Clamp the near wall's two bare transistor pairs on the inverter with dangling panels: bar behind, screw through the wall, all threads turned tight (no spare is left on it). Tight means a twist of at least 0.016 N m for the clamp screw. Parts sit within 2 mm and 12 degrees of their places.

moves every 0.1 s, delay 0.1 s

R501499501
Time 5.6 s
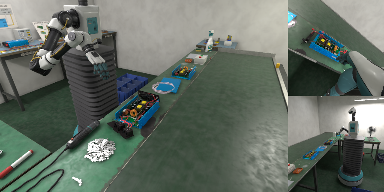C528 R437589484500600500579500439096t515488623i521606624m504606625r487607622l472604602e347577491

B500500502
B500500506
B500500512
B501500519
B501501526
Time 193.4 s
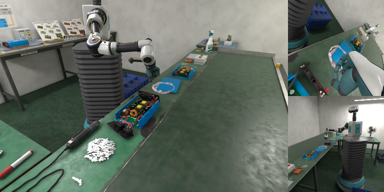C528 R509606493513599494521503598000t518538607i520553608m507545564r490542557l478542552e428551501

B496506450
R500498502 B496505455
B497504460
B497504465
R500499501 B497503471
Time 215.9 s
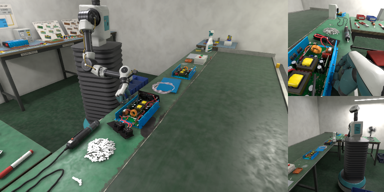C528 R476633470540584463438495421000t517539606i519553608m507544567r490541560l479540554e402595546

hold
hold
hold
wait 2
R500499501
hold
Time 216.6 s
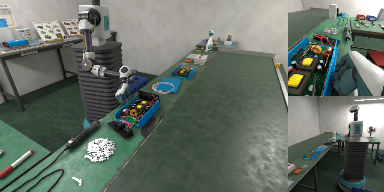C528 R476633470540584463438495421000t517539606i519553608m507544567r490541560l479540554e402595546

hold
hold
hold
R499499502
hold
hold
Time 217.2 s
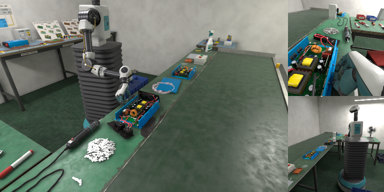C528 R476634470540584463438495421000t517539606i519553608m507544567r490541560l479540554e402595546

R499498501
hold
hold
hold
hold
R500498500
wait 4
R500499501500499500500
hold
hold
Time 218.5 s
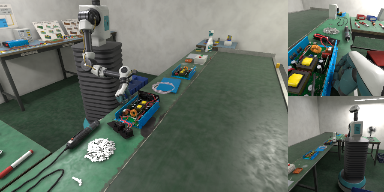C528 R476634470540584463439495421000t517539606i519553608m507544567r490541560l479540554e401595546

R500498500
R501498500
hold
hold
R500498501
hold
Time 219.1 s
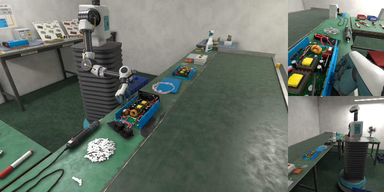C528 R476634469540584464439495421000t517539606i519553608m507544567r490541560l479540554e401595546

hold
hold
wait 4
R500498502
hold
hold
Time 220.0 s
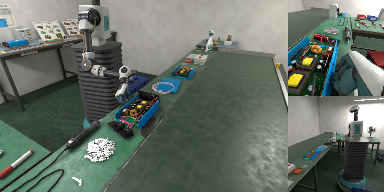C528 R476634470540584464439495421000t517539606i519553608m507544567r490541560l479540554e401595546

hold
hold
hold
hold
R500498500
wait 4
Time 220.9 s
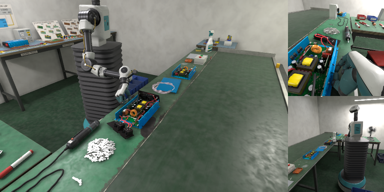C528 R476634470540584464439495421000t517539606i519553608m507544567r490541560l479540554e401595546

hold
R501499500
hold
R500498501
hold
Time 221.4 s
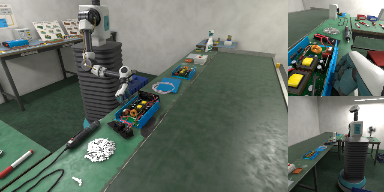C528 R476634469540584464439495421000t517539606i519554608m507544567r490541560l479540554e402595546

hold
hold
hold
hold
R500499501
hold
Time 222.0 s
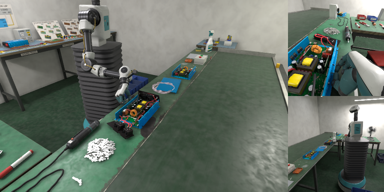C528 R476634469540584464439495421000t517539606i519553608m507544567r490541560l479540554e401595546

R500499501
R500499500
hold
R500499501
hold
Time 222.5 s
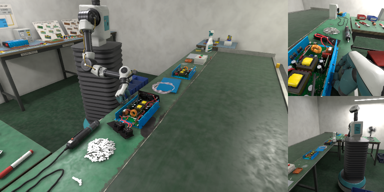C528 R476634469540584464439495421000t517539606i519554608m507544567r490541560l479540554e401595546

hold
hold
hold
hold
hold
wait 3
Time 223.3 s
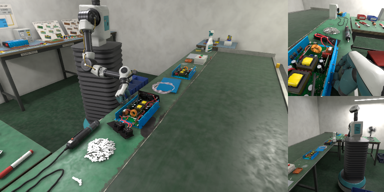C528 R476634470540584464439495421000t517539606i519553608m507544567r490541560l479540554e401595546

R499498501
hold
R499498502
R499498502
hold
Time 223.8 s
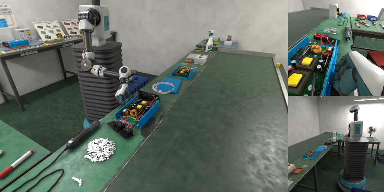C528 R476634470540584464439495421000t517539606i519553608m507544567r490541560l479540554e401595546

hold
hold
R501498500
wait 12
R499498502
hold
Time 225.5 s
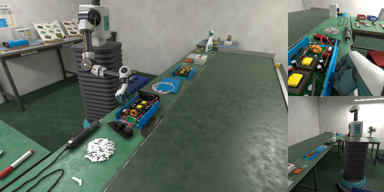C528 R476634470540584464439495421000t517539606i519553608m507544567r490541560l479540554e401595546

R498498502
hold
hold
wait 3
R501498500
hold
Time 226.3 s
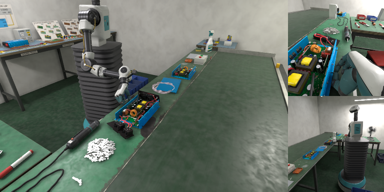C528 R475634470540584464439495421000t517539606i519553608m507544567r490541560l479540554e401595546

hold
hold
R500498501
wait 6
R501498500
hold
hold
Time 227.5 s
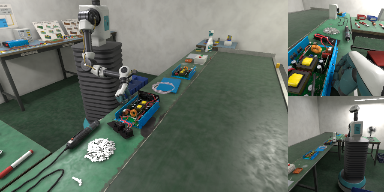C528 R476633470540584464439495421000t517539606i519553608m507544567r490541560l479540554e401595546

hold
R501498501
hold
R501498500
hold
hold
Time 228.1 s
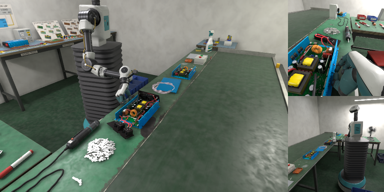C528 R476634469540584464439495421000t517539606i519553608m507544567r490541560l479540554e402595546

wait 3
R501499501
hold
R501498500
R501498500
R501498500
hold
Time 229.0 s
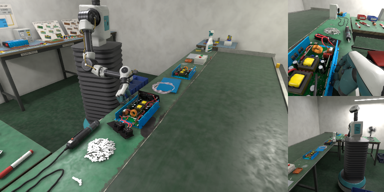C528 R477634469540584464439495421000t517539606i519553608m507544567r490541560l479540554e402595546

R501498500
hold
R501498501
Rm500500501r500500501
R501498500
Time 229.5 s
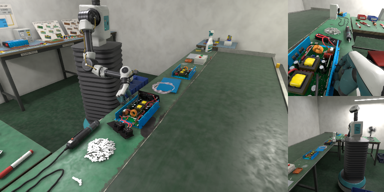C528 R477634469540584464439495421000t517538606i519553607m507544567r490541560l479540554e403595546

hold
R500498501
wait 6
R499498501
hold
R498498502
hold
hold
hold
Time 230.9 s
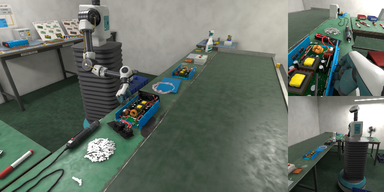C528 R477634469540584464439495421000t518539606i519553607m507544568r490541561l479540554e403595546

hold
R499498502
R497497503
R494494504t500502499i500498499m500500499r500500499
R492491505t500502500i500498500
R490486506t500494508i498507509m500500501r500500501l500500501
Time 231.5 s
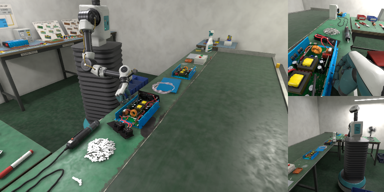C528 R475632470540584464439495421000t517540605i519552607m507544568r490541560l479540554e401595546

R490480507t497472519i496529519m499500505r500499503l501499503
R490472506t499458517i495545515r500498504l501498503
R493468504501499501500t499465508i498535506m500500505l500499503
R496466499503494505500t499479500i500519499m500500503r500500502
R500466494506489509500i501506499
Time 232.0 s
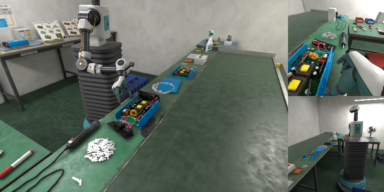C528 R471621472540585465440495420057t516498625i514597626m506544573r490539564l479539558e394593542

R501466492507486511500r500501501l500500501
R501467491508485511500r500501501
R500473492508485511500
R499479492507485510500
R498488493507485510500
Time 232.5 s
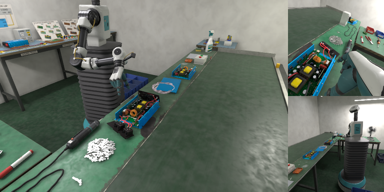C528 R471607469529594484462496407065t515492624i515601625m506544574r490540566l478539559e391582526

R498494493507485509500
R498497492507486508500
R497498492506486508500
R497498492505485507500
R497498492505485506500
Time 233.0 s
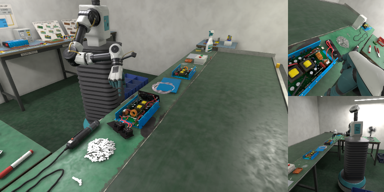C528 R469605465516599501487503401065t515492624i515601625m506544574r490540566l478539559e388570516

R496497492505485506500
R496498492505486505500
R496498492505486505500
R496498492505486504500
R496498492504485503500
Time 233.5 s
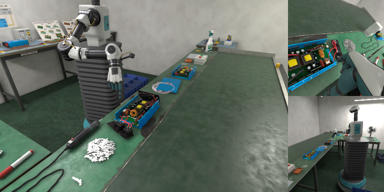C528 R467605461505599513512512401065t515492624i515601625m506544574r490540566l478539559e385559509

R496498492503485503500
R496498491503486502500
R496498491503486502500
R496498491502486501500
R496498491502486501500
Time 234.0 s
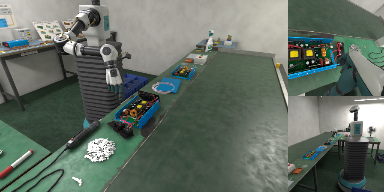C528 R465605456496598519536519409065t515492624i515601625m506544574r490540566l478539559e383549505

R496498490502487500500
R497498490501487500500
R497498490500487499500
R497498490500487499500
R496497489499487498500
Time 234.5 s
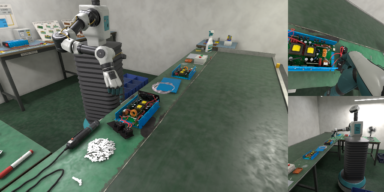C528 R463605451491598519556521420065t515492624i515601625m506544574r490540566l478539559e383545503

R496498490499487498500
R496498489498488498500
R497498489498488497500
R498498489497488497500
R498498489497488497500
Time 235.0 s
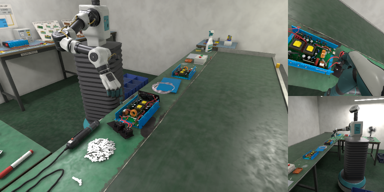C528 R461605444491598515573517434065t515492624i515601625m506544574r490540566l478539559e384543502

R498498488496489496500
R498498488496489496500
R497497487495489496500
R498498488495490496500
R498498487494490495500
